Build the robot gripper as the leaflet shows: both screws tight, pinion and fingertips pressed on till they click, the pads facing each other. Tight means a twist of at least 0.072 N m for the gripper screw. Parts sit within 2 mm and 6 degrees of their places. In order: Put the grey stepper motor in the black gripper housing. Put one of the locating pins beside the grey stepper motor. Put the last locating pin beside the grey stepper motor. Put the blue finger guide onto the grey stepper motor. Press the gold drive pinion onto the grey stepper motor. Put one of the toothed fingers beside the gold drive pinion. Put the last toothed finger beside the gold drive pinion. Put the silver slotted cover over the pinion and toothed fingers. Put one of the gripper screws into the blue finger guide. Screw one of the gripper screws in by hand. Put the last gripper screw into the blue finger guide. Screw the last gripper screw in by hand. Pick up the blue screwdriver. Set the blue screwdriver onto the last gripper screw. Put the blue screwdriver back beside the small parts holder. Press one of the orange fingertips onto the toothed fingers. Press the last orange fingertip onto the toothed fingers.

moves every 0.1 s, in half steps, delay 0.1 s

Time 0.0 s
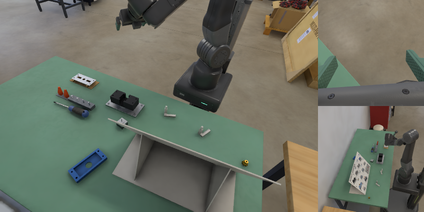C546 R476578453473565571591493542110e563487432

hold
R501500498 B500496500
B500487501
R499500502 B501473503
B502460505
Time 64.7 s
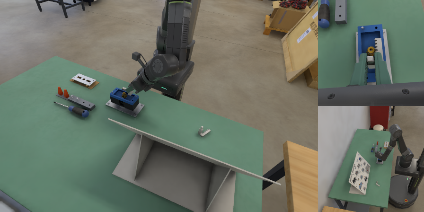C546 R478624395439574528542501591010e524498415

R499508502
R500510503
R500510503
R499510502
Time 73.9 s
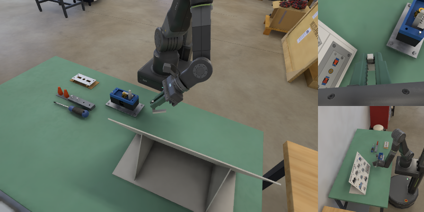C546 R498621371431572498497500600010e535499415

R385496545502538507500
R389500553501538508500
R395502562502536511500
R412506569502532514500
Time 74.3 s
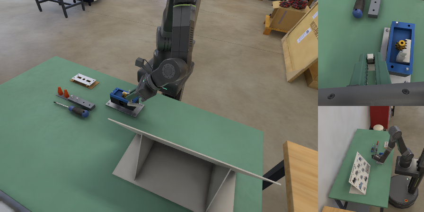C546 R474621382430569519525499597010e522500412

R433510575502526514500
R462510572501518508500
R488510561501510506500
R502508544
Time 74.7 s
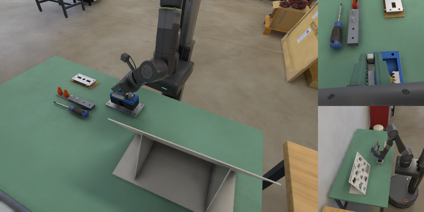C546 R462623397430564532541500591010e515501410

R507506528
R503502512
hold
hold
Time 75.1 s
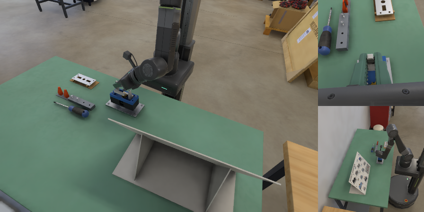C546 R463624402429563532542500591010e516501410

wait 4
R503500502
hold
hold
hold
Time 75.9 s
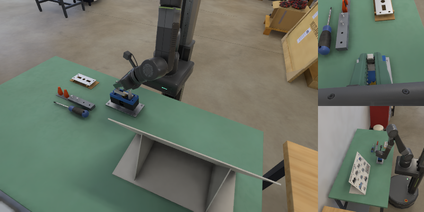C546 R463624402429563532542500591010e516501410

hold
R500504500
R500508500498498499500
R500510500
R500510503
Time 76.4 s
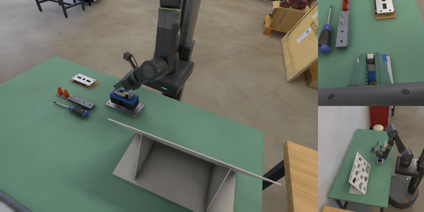C546 R463625401429563531541501591010e515502409

R500510503
R500510503
R500510503
R499510502
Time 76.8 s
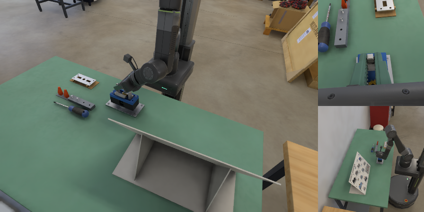C546 R463628402429563531541501591010e515504406

R500508500
R502508501
R500510503
R499508502
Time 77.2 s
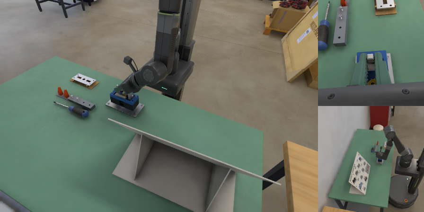C546 R463630402429563531541501591010e515505404

hold
R500500500500500500500
hold
hold
R500500503500500500515
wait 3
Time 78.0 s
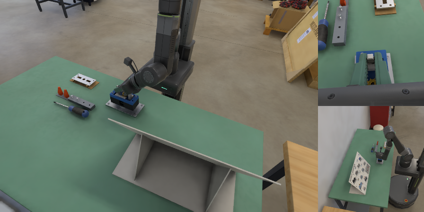C546 R463630402429563532541500591010e515506403

hold
hold
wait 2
R500488500
R499474502
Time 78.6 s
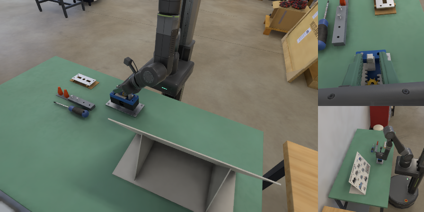C546 R463630402429563532541500591025e515505404

R496454505500500497500
R486442512498500493540
R459452532491500481540
R429474552485500469540
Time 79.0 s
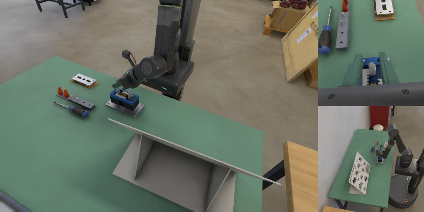C546 R461620403432566531541500591025e513496420

R414490563483502465540
R411498564482500464540
R412506562483500463521
R414512563484500464500
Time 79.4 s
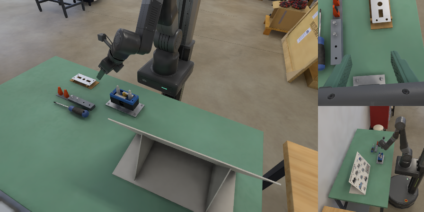C546 R443619416453586521542500591065e503491439

R415520559484500464500
R416526560483500465500
R417538558483500465500
R423548555485502467500
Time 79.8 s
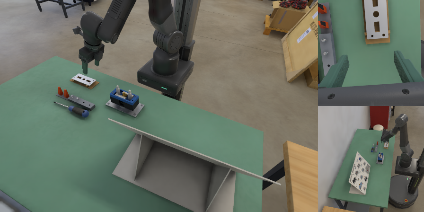C546 R424623430478597510542501591072e487494442

R434558546489500472500
R450562535491500478500
R468560524493500485500
R484552515497500490500
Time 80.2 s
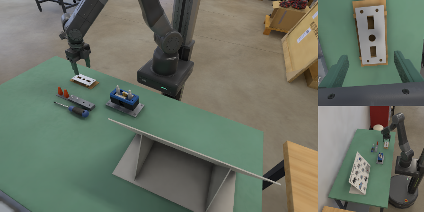C546 R411636439497600501542500591072e466504443

R495538506
R499522502
R503510500
hold
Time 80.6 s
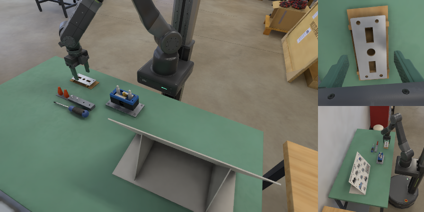C546 R409644440500600500542500591072e461508442

hold
R502498501
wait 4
R503498500
hold
hold
R503498500
hold
hold
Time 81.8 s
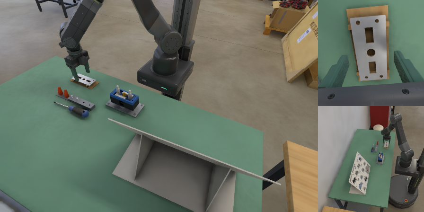C546 R409644440500600500542500591072e461508442

R502502501
R502508501
R503514500
R503520500
R502520501
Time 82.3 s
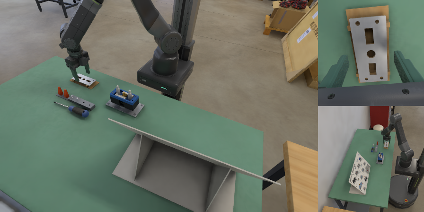C546 R409646440500600500542500591072e459510441

R502516501
R503510500
R503506500
hold
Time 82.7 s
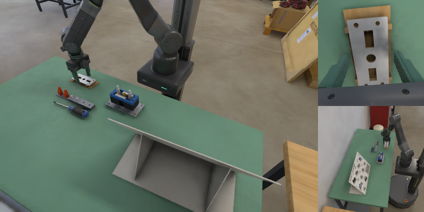C546 R409649440500600500542500591072e457511440

hold
R502498501500500500460
R502498501500500500460
R503498500500500500460
R503498500499500502460
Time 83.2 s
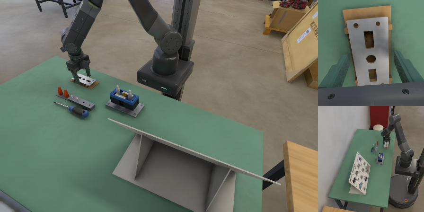C546 R409650440500600500542500591055e457511440

R503498500499500502490
R502498501500500500490
R502500501500500500490
hold
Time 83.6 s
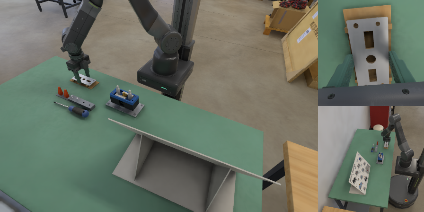C546 R409650440500600500542500591055e457511440

hold
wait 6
R503488500
R504474498
R511452495
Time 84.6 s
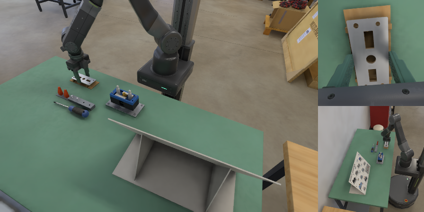C546 R410647440500600500542500591055e459510441

R520436490
R541424475
R561424461
R576434451
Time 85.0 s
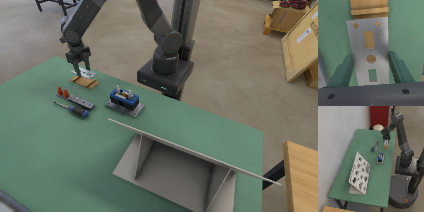C546 R417632435499600500542500591055e474500442

R585446446
R590458442
R594468440
R596476437
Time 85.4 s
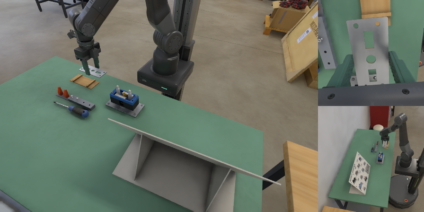C546 R436623422499600500542500591055e492493443

R597480435
R596488437
R593494437
R588498441
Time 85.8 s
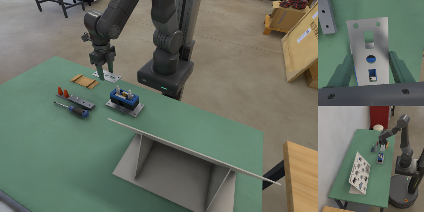C546 R456620408499600500542500591055e504490443

R579502446
R564508457
R549512467
R533514479
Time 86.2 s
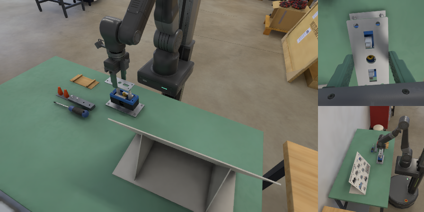C546 R470621399499600500542500591055e510490440

R517512490
R506506495
R501502498
hold
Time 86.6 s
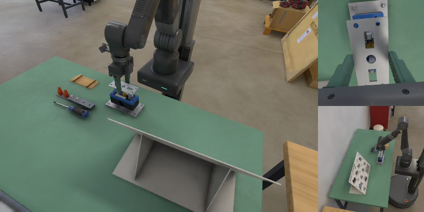C546 R472623397500600500542500591055e510490438

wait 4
R499500502
hold
hold
hold
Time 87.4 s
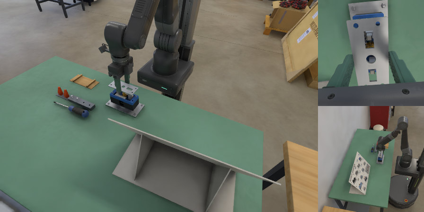C546 R472623397500600500542500591055e509490438

R502500501
R500506503
R499510502
R500510500
R500508500
R502508501
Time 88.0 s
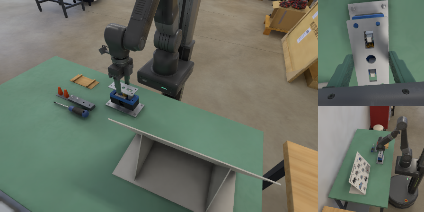C546 R472625397500600500542500591055e508491436

R502510501
R502510501
R500510503
R500510503
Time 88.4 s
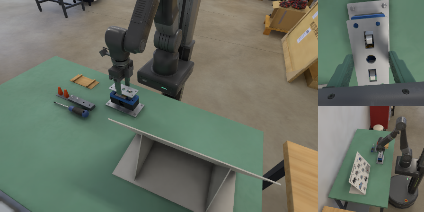C546 R472628397500600500542500591055e507492434

R500510500
R500510500
R500510500
R502508501
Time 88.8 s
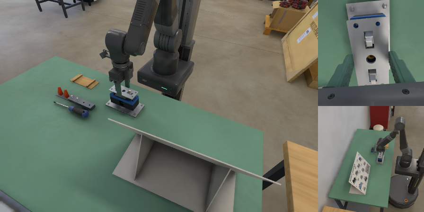C546 R472630397500600500542500591055e506493432

R502508501
R502510501
R500510500
R500510500
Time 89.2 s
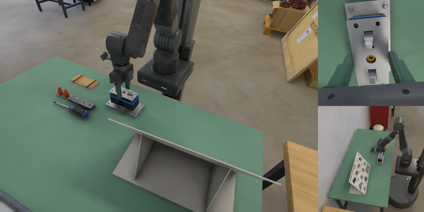C546 R472632397500600500542500591055e505493429

R500510503
R500510503
R500506500
hold
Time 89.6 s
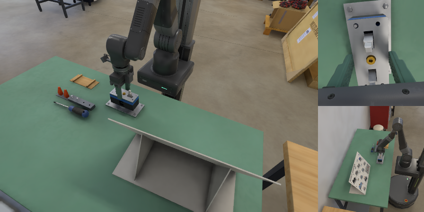C546 R472635397500600500542500591055e504494427

hold
hold
R502500501500500500517
hold
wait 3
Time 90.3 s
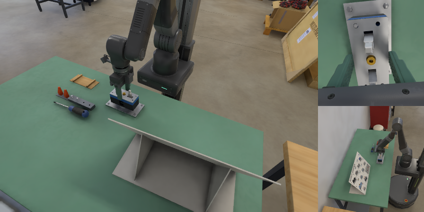C546 R472635397500600500542500591072e504494427

hold
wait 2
R499490502
R495480504500500500460
R473476510500498500460
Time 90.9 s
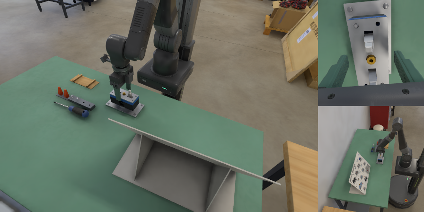C546 R472633398500600500542500591072e505494429

R448478516500494500460
R422484522500490500460
R404490526500488500473
R395496527500488500500
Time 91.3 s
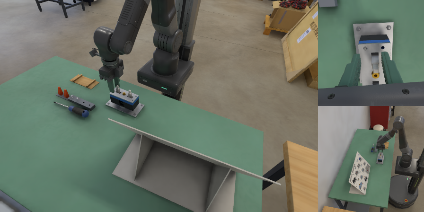C546 R456629402501600500536500593029e498494432

R392500525502488501500
R392504522502488501500
R391508519500488503500
R392514515499486502500
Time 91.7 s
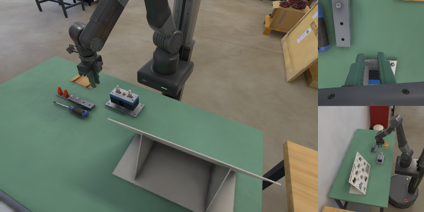C546 R433630407500600500528500596020e484499431

R397520509500486500500
R407526498502490501500
R423530490500492503500
R446532483500494503500
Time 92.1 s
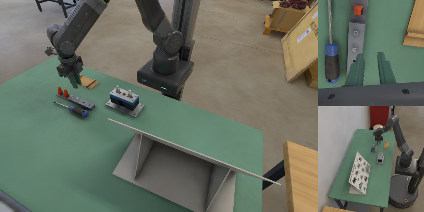C546 R412636407501600500519500598020e469507428

R467530478
R485522479499498502500
R498514486
R502506494
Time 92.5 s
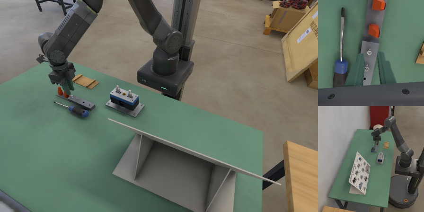C546 R407641403500600500518500598020e464512424

hold
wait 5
R504496501
hold
hold
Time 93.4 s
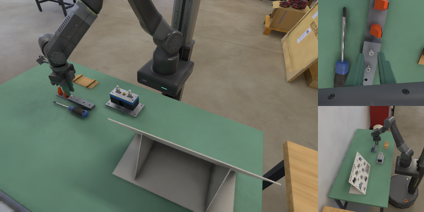C546 R407641403500600500518500598020e464512424

hold
R502502501
R502508501
R502514501
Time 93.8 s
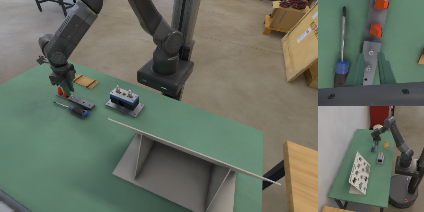C546 R407642403500600500518500598020e464513423

R503518502
R503518502
R502516501
R503510500
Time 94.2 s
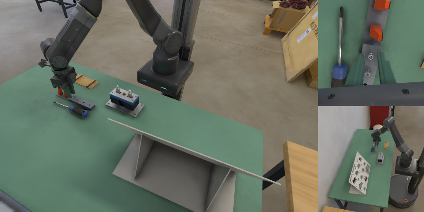C546 R407646403500600500518500598020e462515422

R503506500
hold
hold
R502498501500500500480
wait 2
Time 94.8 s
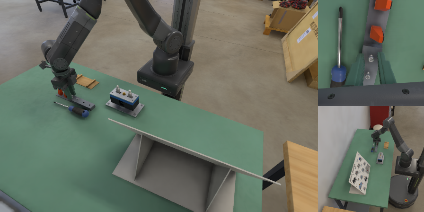C546 R407647403500600500518500598020e461516421

hold
hold
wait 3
R504486501
R504472501
